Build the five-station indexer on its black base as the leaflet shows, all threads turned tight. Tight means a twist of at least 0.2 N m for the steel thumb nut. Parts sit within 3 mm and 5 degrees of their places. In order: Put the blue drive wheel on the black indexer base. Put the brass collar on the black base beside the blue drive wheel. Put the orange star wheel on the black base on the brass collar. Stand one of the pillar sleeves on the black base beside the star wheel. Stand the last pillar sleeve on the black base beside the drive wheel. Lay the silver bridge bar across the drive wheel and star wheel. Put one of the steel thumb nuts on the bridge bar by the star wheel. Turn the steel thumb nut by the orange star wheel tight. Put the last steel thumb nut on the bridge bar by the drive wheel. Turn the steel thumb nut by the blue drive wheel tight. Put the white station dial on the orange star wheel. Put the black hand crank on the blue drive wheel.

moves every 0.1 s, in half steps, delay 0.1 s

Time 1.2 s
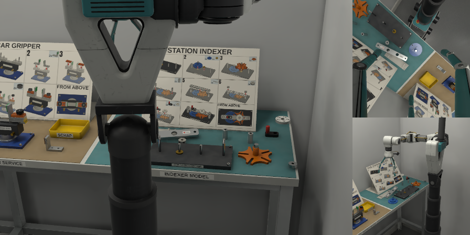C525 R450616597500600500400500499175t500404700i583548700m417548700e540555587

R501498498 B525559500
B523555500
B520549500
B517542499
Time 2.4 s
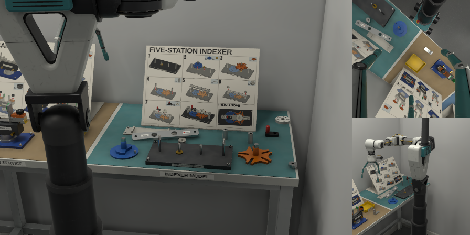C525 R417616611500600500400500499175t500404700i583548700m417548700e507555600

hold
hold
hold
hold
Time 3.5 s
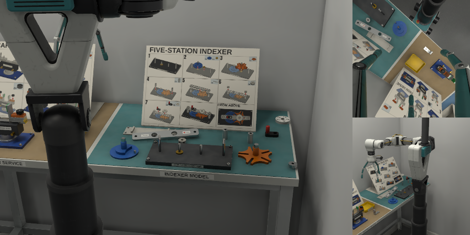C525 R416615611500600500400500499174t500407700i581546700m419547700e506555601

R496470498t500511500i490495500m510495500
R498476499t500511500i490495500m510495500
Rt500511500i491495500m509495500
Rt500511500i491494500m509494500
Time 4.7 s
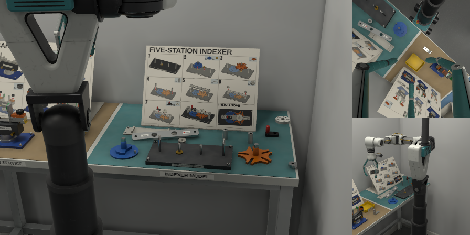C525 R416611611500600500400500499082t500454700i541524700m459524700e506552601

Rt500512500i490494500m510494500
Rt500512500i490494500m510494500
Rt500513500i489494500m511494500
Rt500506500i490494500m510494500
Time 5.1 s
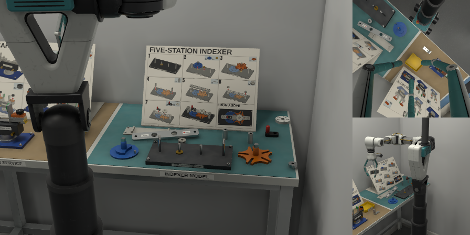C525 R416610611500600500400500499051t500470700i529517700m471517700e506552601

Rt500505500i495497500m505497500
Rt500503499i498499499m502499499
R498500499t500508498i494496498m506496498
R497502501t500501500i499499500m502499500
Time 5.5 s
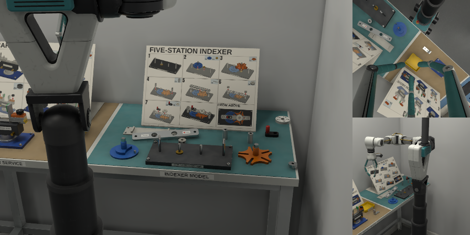C525 R416610611500600500400500499039t500476699i523513699m477513699e506552601

R494506508501502503500t500498501
R488514514504506506500i502501501m498501501
R485520526504508511500
R480530535506510514500
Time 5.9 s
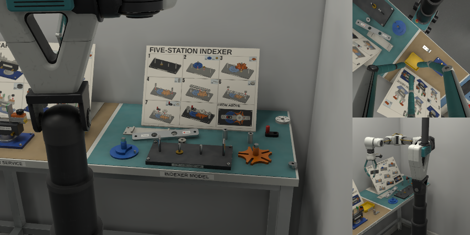C525 R415612612498600500400498501037t500475700i522512699m479512699e506553601

R479536547509512518500
R477544556513514520500
R474550565514514521500
R473556573517514524500
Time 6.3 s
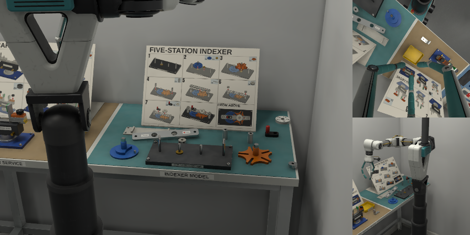C525 R411619621488599506401487508037t500475700i522512699m479512700e508560599

R473556582522514527500e528548480
R473554587528512529500e531546478
R473546591533510532500e535544475
R465532590539504535500e533544474
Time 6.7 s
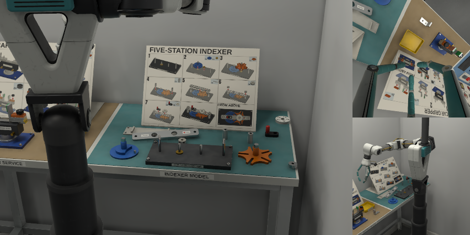C525 R406626634476596517404474512037t500475700i522512699m479512700e510565597

R456514585544496537500e536540473
R444488573552486539500e535530475
R432460551556476541500e536518477
R419430524559466543500e537506480
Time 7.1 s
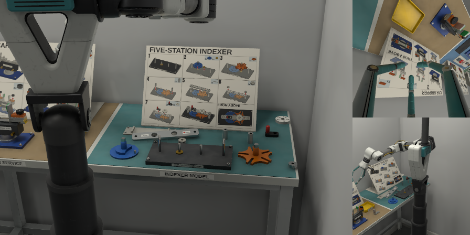C525 R397627650456581539412452499037t500475700i522512699m479512700e516571593

R409406491563454544500e536498482
R404386455565444544500e537492483
R408376416567434540500e540490482
R417374383569428536500e544490479
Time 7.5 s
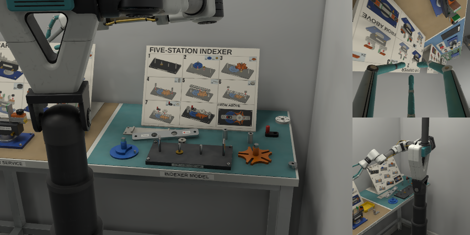C525 R381609647429553546430441460037t500475700i522512699m479512700e521570591

R438380360570428530500e546494476
R457394347571430524500e548500470
R481410344573434518500e551506465
R499426348574440512500e551512460
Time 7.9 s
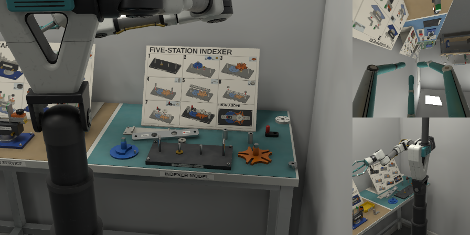C525 R373592628410529533456453423037t500475700i522512699m479512700e525569589

R514444355577448507500e553518457
R524460362579454503500e553524452
R532478368580458500500e552524450
R536496373582460496500e553524446
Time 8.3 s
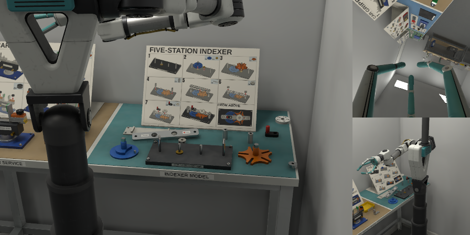C525 R374582605403515516482488402037t500475700i522512699m479512700e533570584

R540514379582464492500e551522447
R542534383582466487500e550522444
R544554392580466482500
R548576403579468475500e543518445
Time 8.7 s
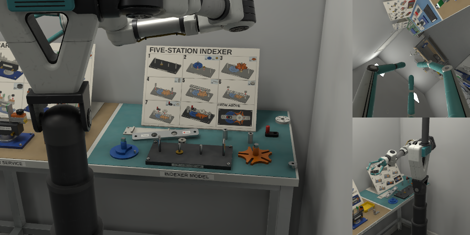C525 R381584585401514504501532405037t500475700i522512699m479512700e540572577

R550596413576466468500e541516449
R555620425574464459500e536512455
R564646438569462447500e528502467
R575664457560462434500e515496483
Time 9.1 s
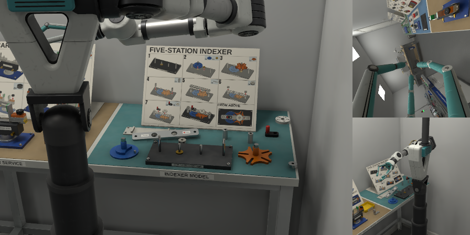C525 R390600572405530496524565428037t500475700i522512699m479512700e546574570

R586668480545464426500e505488498
R596658500534470423500e496482512
R601640517525476423500e492478521
R606620525518480424500e487478527
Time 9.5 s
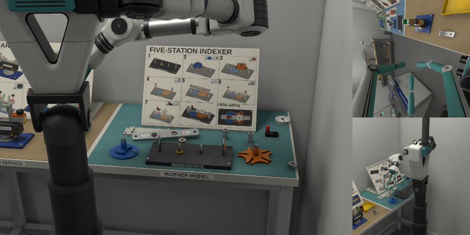C525 R405628568423564491559565452037t500475700i522512699m479512700e548573568

R607598533513486428500
R607580535510490431500
R604564538510492436500
R601548539510496440500
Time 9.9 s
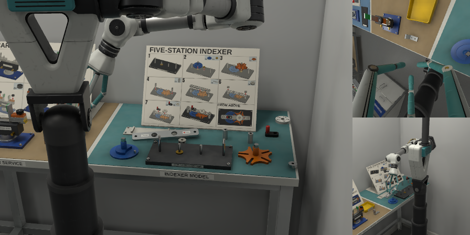C525 R426647574456589492584538462037t500475700i522512699m479512700e545569574

R595536538509498446500e485478522
R587526536509498451500e489486517
R579516535508500457500
R568510529506500461500
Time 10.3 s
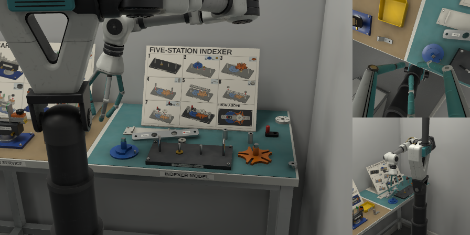C525 R440652580478597496592519465037t500475700i522512699m479512700e543567577

R558504527505502467500
R547502521504500473500
R537498516503500479500
R526498511503500486500
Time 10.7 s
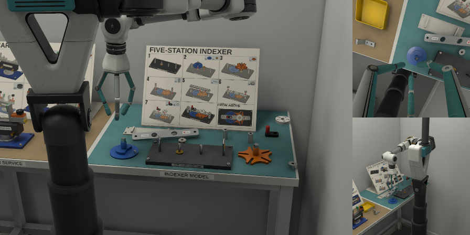C525 R450654584495600499593504464037t500475700i522512699m479512700e541565579

hold
hold
hold
R499498497501500498500
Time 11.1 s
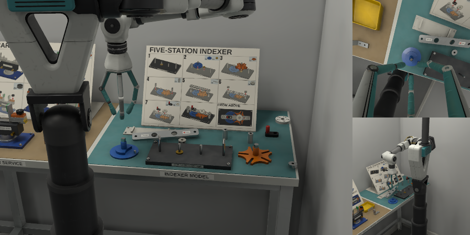C525 R453654586499600500593500464037t500475700i522512699m479512700e540564580

hold
hold
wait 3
Re507506495
hold
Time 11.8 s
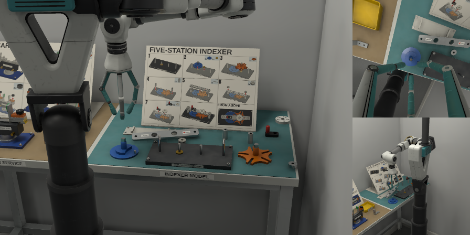C525 R454654585500600500593500464037t500475700i522512699m479512700e540564580

R498496499e509512495
Re509510495
Re509516495
Re509518495
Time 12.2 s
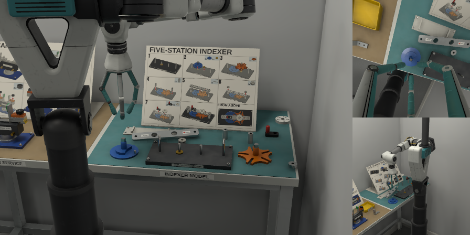C525 R454654586500600500593500464037t500475700i522512699m479512700e540565580

Re509520495
Re508522497
Re508522497
Re508526497
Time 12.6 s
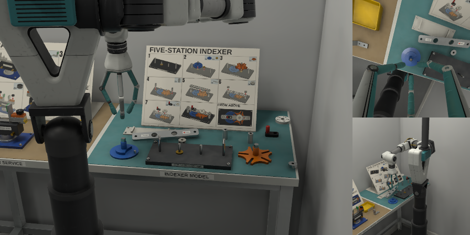C525 R454653586500600500593500464037t500475700i522512699m479512700e541569580

Re508526497
Re508528497
Re508528497
Re508528497
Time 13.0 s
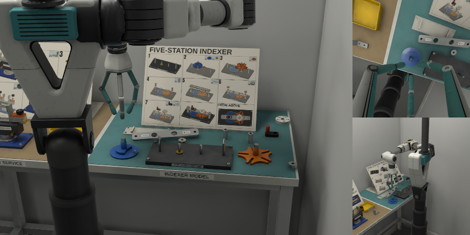C525 R454653586500600500593500464037t500475700i522512699m479512700e541573581

Re507528499
Re507530499
Re507532499
Re507532499
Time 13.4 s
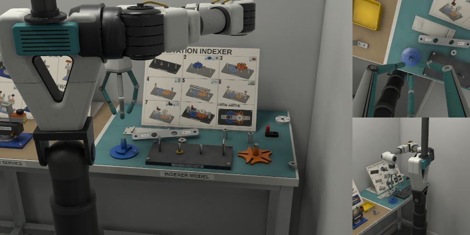C525 R454653586500600500593500464037t500475700i522512699m479512700e542578581

Re506532501
Re506532501
Re505534503
Re505536503
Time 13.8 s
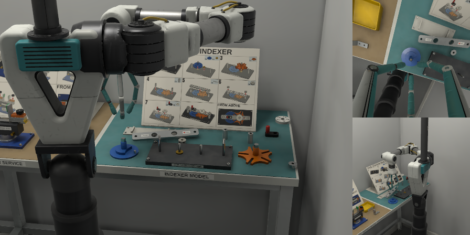C525 R454653586500600500593500464037t500475700i522512699m479512700e542581582

Re504538504
Re504536504
Re504536506
Re504532504
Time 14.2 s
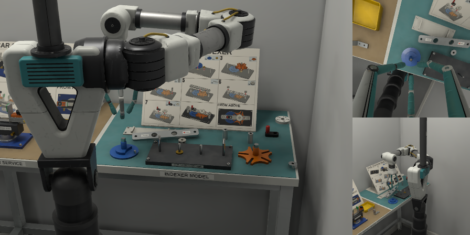C525 R454653586500600500593500464037t500475700i522512699m479512700e541588584

Re504532504
Re503528504
R497500496e503526504
Re503522504
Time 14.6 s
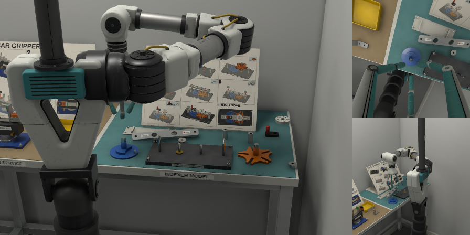C525 R454653586500600500593500464037t500475700i522512699m479512700e541591585

hold
R498500499e504516500
Re505514498
hold
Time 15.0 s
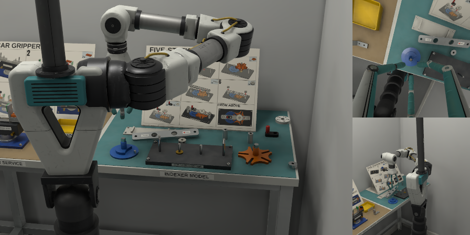C525 R454653586500600500593500464037t500475700i522512699m479512700e541594586

hold
hold
hold
B498501500
B491502500
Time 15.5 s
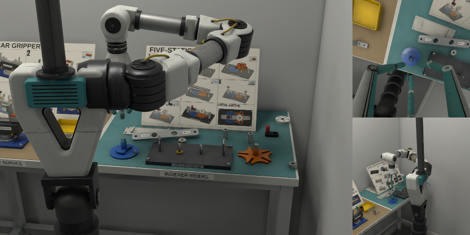C525 R454653586500600500593500464037t500475700i522512699m479512700e540595586

B485503500
B486502500
hold
hold
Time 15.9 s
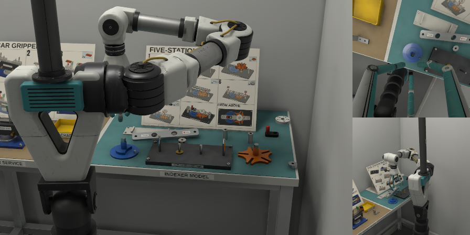C525 R452653580500600500593500464037t500475700i522512699m479512700e539595582

hold
hold
hold
hold
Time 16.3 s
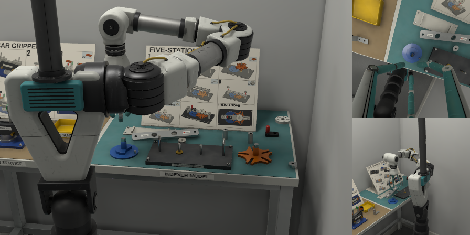C525 R453653581500600500593500464037t500475700i522512699m479512700e540595581

hold
hold
R498516504
R499536511
R499564520
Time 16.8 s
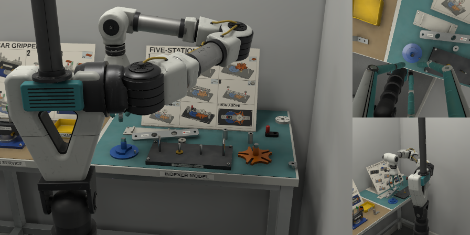C525 R453655581500600500593500464037t500475700i522512699m479512700e540596582

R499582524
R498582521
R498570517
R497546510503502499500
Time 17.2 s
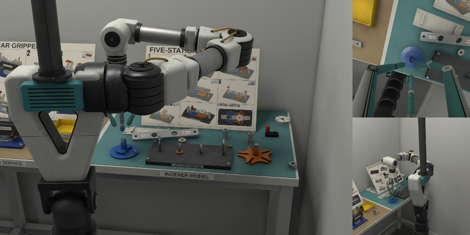C525 R453665584500600499593500464037t500475700i522512699m479512700e540601581

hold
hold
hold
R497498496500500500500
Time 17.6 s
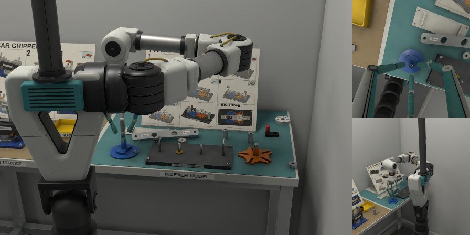C525 R453671586500600500593500464037t500475700i522512699m479512700e540604581

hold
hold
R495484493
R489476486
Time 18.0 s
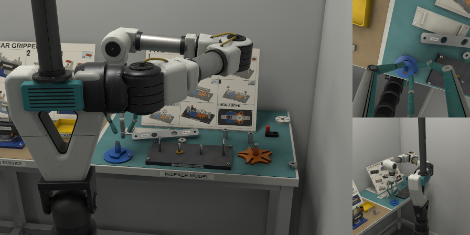C525 R453671586500600500593500464037t500475700i522512699m479512700e540604581

R483486476
R478508469
R482544473e493520505
R489568481e501532498
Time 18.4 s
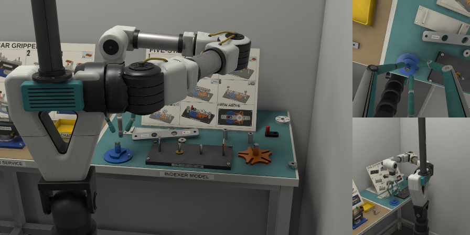C525 R451669583500600500593500464037t500475700i522512699m479512700e539604583

R494574490e505536494
R496566494
R497544496
hold
